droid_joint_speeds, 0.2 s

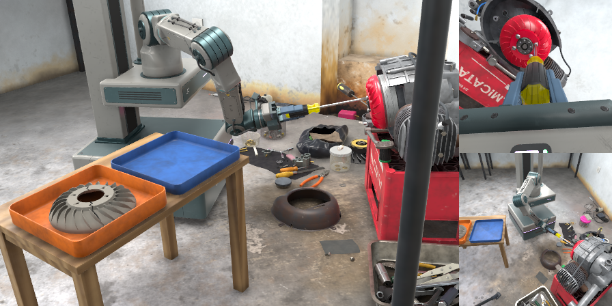R joints 46 86 24 121 -52 -98 -87, 558 -56 390, 98 12 18, -6 -63 77, 31. Torso joints 111. Base. Camera 746 -1589 952, -25 87 -42, 97 25 -6

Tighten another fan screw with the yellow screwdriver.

[0.00, -0.01, 0.01, 0.00, 0.01, 0.01, 0.00, 0.81, 0.000, 0.000, 0.000, 0.00]
